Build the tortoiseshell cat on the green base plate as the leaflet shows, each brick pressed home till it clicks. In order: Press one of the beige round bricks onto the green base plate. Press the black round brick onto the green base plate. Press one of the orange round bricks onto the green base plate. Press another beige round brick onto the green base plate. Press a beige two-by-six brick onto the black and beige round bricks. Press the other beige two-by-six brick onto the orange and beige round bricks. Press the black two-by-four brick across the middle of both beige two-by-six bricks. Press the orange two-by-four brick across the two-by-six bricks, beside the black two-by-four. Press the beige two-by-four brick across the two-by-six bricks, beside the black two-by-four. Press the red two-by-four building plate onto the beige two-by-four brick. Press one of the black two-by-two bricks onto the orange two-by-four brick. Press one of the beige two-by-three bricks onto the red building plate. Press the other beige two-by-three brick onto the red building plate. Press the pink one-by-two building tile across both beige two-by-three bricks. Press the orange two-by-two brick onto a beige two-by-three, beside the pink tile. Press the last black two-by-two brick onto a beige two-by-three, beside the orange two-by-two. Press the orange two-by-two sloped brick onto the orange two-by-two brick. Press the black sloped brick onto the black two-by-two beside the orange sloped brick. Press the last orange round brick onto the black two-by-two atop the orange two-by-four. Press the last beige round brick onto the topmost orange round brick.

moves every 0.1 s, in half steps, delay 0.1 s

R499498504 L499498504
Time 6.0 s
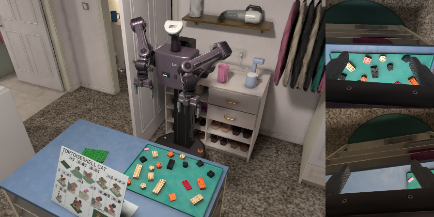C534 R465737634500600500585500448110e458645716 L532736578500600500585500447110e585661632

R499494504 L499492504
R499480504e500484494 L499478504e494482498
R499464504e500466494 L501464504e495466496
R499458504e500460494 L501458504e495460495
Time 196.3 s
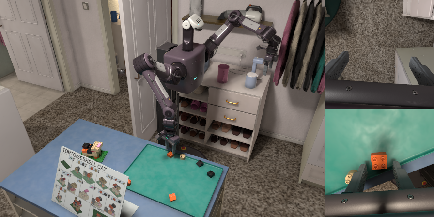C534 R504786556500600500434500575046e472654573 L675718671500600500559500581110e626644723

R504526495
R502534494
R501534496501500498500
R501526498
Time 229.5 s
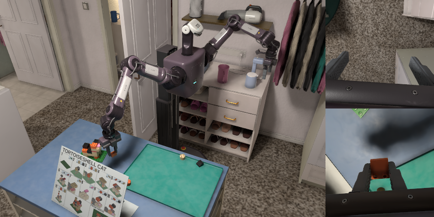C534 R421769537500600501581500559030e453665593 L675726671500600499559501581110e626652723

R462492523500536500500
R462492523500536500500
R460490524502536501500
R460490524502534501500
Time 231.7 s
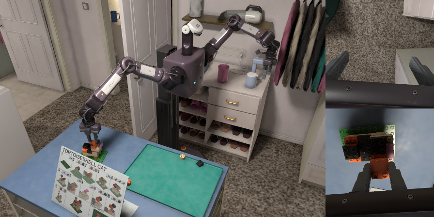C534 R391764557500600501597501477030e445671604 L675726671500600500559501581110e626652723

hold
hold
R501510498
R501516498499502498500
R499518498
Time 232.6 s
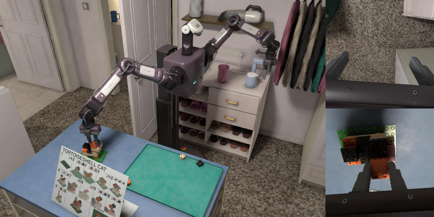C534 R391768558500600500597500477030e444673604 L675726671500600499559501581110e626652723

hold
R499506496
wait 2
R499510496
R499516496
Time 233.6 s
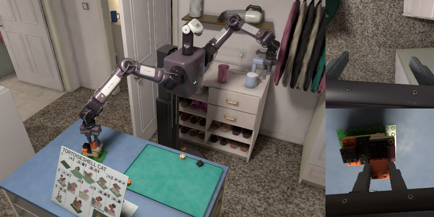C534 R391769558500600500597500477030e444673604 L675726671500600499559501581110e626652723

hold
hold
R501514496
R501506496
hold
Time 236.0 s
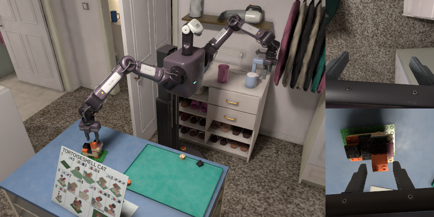C534 R391762558500600500597500477046e446670604 L675726671500600499559501581110e626652723

hold
hold
Re507480519
Re516470511
Re519466507
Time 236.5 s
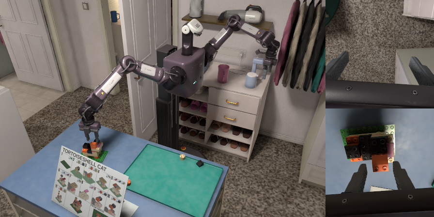C534 R391762558500600500597500477046e447668603 L675726671500600499559501581110e626652723

Re519466505
Re520468504
Re520472504
Re520474502
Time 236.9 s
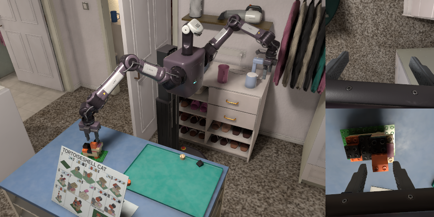C534 R391762558500600500597500477046e452663599 L675726671500600500559501581110e626652723

Re517476505
hold
hold
hold
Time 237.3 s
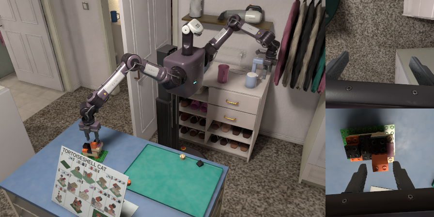C534 R391762558500600500597500477046e454662597 L675726671500600500559500581110e626652723

hold
R499498498 L503496497
R501484498e501470519 L503484497e493484531
R501468496e501454519 L503468497e495466532
R499458496e501446519 L503456497e493458531
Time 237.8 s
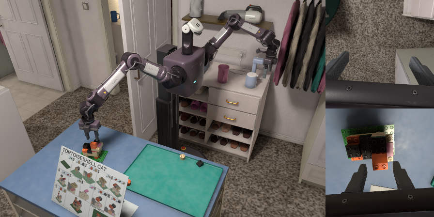C534 R391758558500600500597500477046e454658597 L675722671500600500559500581110e626648723

R499456496e503446520 L503452497e492458529
R499456496e503446520 L501454496e492458529
R499466496e499450518 L501464496e495462534
R499482496e496460520 L503482497e500472537
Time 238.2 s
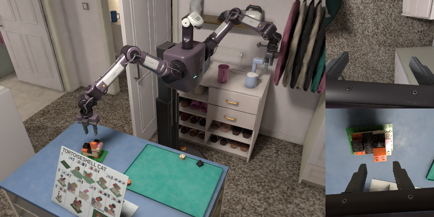C534 R391748558500600500597500477046e454648597 L675712671500600500559500581110e626638722

L503496497
hold
hold
hold
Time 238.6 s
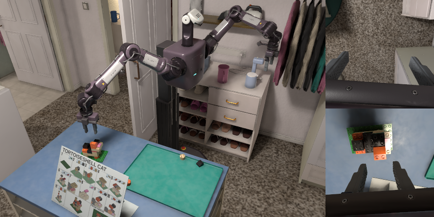C534 R391748558500600500597500477046e453647597 L675711671500600500559501581110e627637723

R499502498
R507504496500498500500
R523508494500492500500
R544512490500486500500
R566516488500478500500
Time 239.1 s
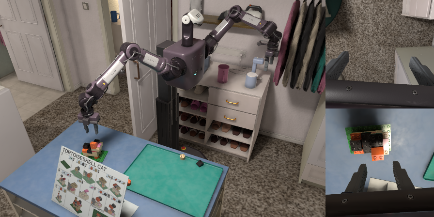C534 R395748557500600499598500481046e455644598 L675711671500600499559500581110e626637723

R582520484502470501500
R590522484502466501500
R592522485501464498500e536460512
R588522483501464498500e549460497
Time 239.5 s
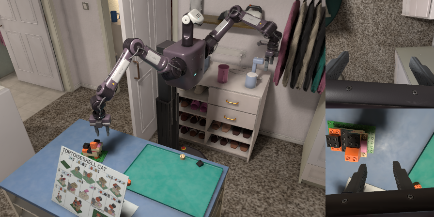C534 R413752555500600500600500504046e461638597 L675711671500600500559500581110e626637723

R585522485500464500500e556462485
R583522484500464500500e557466483
R582520484500464500500e559470482
R579520485501464498500e563474476
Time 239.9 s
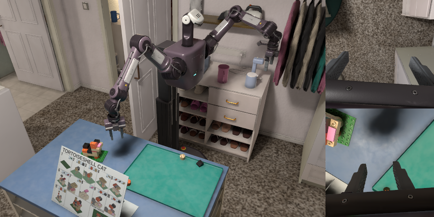C534 R433756552500600500595500532046e473633589 L675711671500600500559500581110e626637723

R575518484501464498500e571478470
R575520486500464500500e589486457
R562518488500470500500e594496456
R536510491500482500500e571500470
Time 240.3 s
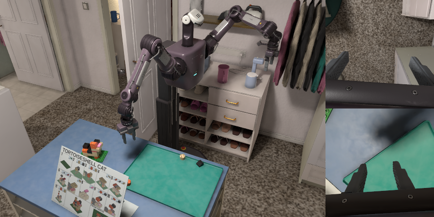C534 R449760550500600500583500556046e491633577 L675711671500600499559500581110e626637723

R519506493501490498500e548500485
R512506495501492498500e542502485
R510506494500494500500e552508479
R512506493500494500500e559516475
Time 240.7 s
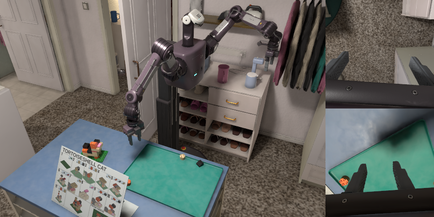C534 R454761549500600500578500563046e498636572 L675711671500600500559500581110e626637723

R516508494500492500500e563524470
R513506491499492502500e579546458
R510506488499492502500e593576445
R512508493500492500500e591604445
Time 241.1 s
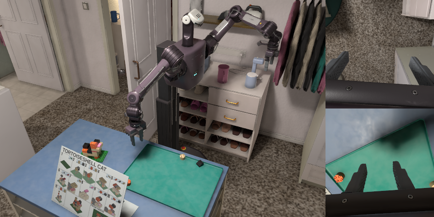C534 R457761548499600500574501567046e512644563 L675711671500600500559500581110e626637723

R516510501501492496500e576618453
R513508499e545586473
Re517532492
hold
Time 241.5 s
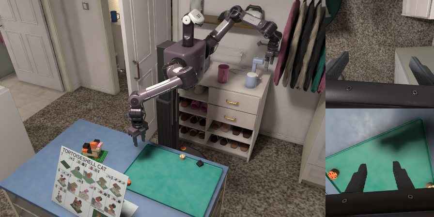C534 R460763548500600500571500571046e527667552 L675711671500600500559500581110e626637723

hold
hold
hold
hold
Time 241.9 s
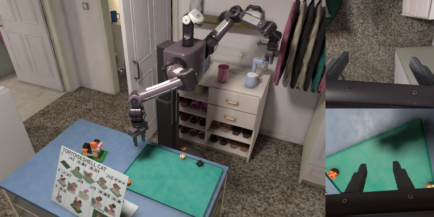C534 R460762548501600500571500571046e527667552 L675711671500600499559501581110e626637723

hold
R499506498
hold
hold
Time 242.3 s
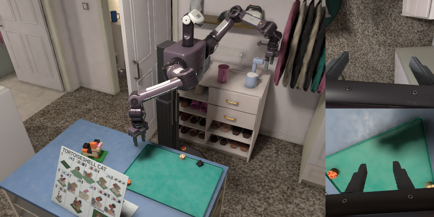C534 R460763548501600500571500571046e527667552 L675711671500600500559501581110e626637723

hold
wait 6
R501508496
R501514496500498500500e497486503
R502522499500494500500e490472507
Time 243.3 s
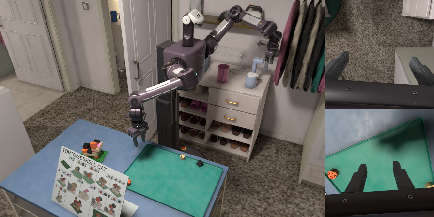C534 R460763548501600500571500571046e527666552 L675711671500600500559501581110e626636723

R506530500501494498500e485468508
R511538499502492501500e478464512
R515542498502490501500e477458514
R524544496500488500500e472454517
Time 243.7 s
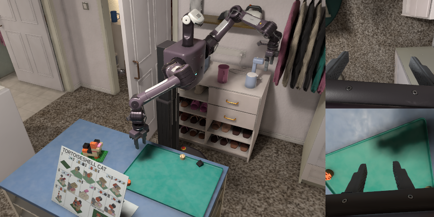C534 R462770548501600500566499575046e521659554 L675711671500600499559501581110e626637723

R534546497502484499500e465450521
R545546496502482499500e460450524
R554542494502480499500e457450527
R560534492502478501500e453450532
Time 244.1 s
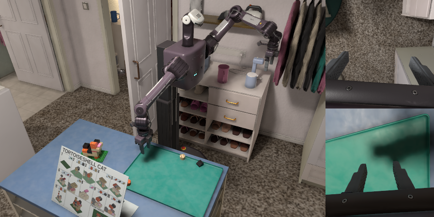C534 R470779548502600501557498582046e511650558 L675711671500600500559501581110e626636723

R567526490502474501500e450452536
R570514487502472501500e450458536
R571504485502472501500e450462538
R567494484500474500500e450466538
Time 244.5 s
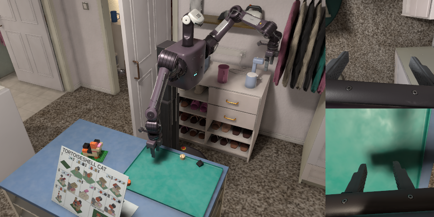C534 R484783547503600503541497591046e502645562 L675711671500600500559501581110e626637723

R563486485500474500500e452470538
R555480482499476502500e456474537
R548478485497478503500e460478537
R539476486497480503500e465480536
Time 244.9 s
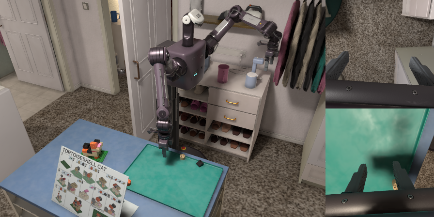C534 R499779543502600502521497598046e488641569 L675711671500600500559501581110e626637723

R531478486498484501500e470482533
R522484488498488501500e475482528
R515490490498492501500e483484524
R509496492
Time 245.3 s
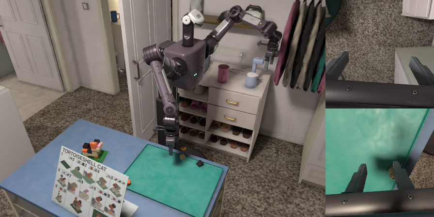C534 R505774542500600500510500599046e484641571 L675711671500600500559501581110e626637723

hold
R501504496
hold
hold
R516508494500494500500e487496511
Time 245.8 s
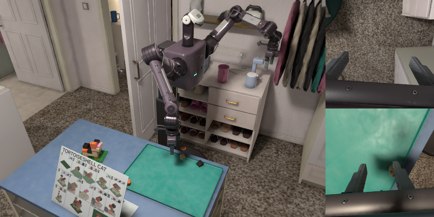C534 R506773541500600500509500600046e483641572 L675711671500600500559501581110e626637723

R533512493500488500500e480508503
R551514488502480501500e496512491
R565516485502474501500
R572520487500468500500
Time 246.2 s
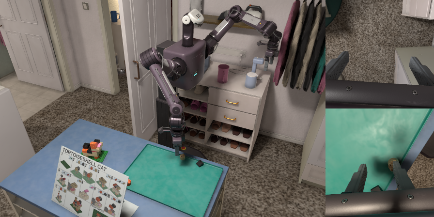C534 R514775540500600500497500600046e482645568 L675711671500600499559501581110e626637723

R574520488500466500500
R572520487500464500500e537508479
R570520487500466500500e543506481
R568524486500468500500e547508482
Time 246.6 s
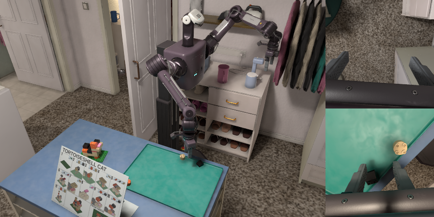C534 R530778538500600500471500596046e489651561 L675711671500600500559500581110e626637723

R566526486500470500500e548508485
R555528489501476498500e543506489
R542528491501482498500e533504493
R529526494500490500500
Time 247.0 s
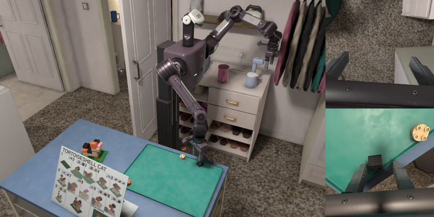C534 R544784536500600500450500587046e503657555 L675711671500600500559500581110e626637723

R516522496500496500500
R507514496
hold
hold
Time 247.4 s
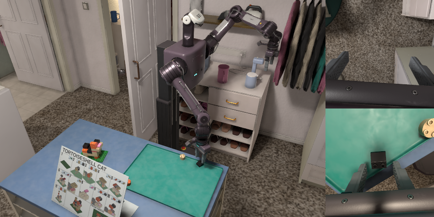C534 R546786536500600500449500586046e506658554 L675711671500600500559500581110e626636723

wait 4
R503504497
hold
hold
hold
R500516494
R500528492
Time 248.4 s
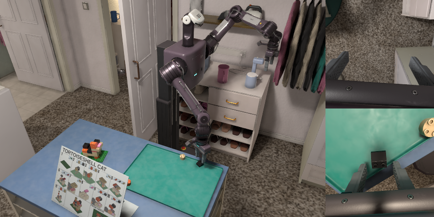C534 R546787536500600500449500586046e506658554 L675711671500600500559501581110e626637723

R500532494500500500500
R501530496
R501526496
R501520496
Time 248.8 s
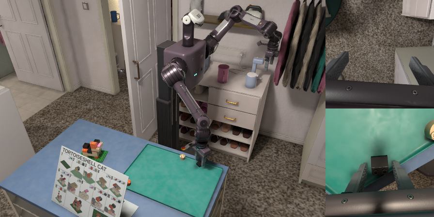C534 R546792535500600500449500586046e508662552 L675711671500600500559500581110e626637723

hold
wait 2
R501506496500500500460
R501506496500500500460
R503504497500500500460
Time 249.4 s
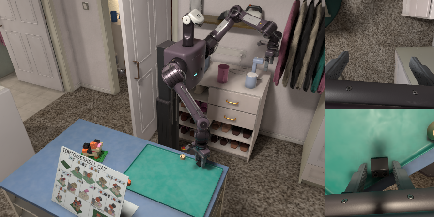C534 R546794535500600500449500586046e508664551 L675711671500600499559501581110e626637723

hold
hold
R501506496500500500468
hold
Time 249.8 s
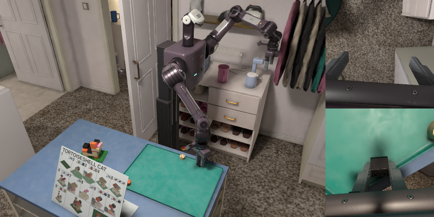C534 R546794535500600500449501586030e508663551 L675711671500600499559501581110e626637723

hold
R501498498
R499484498
R490470499502498501500
R472462503502496501500
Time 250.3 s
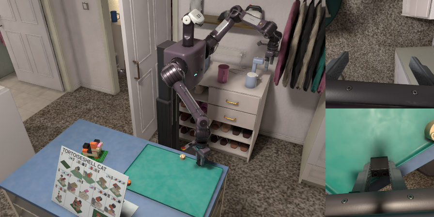C534 R545791536500600500448500586030e507662552 L675711671500600500559500581110e626637723

R446464507500492500500e445450532
R424470512500490500500e439446539
R411476514502488501500e439446545
R404482514502486501500e448446550
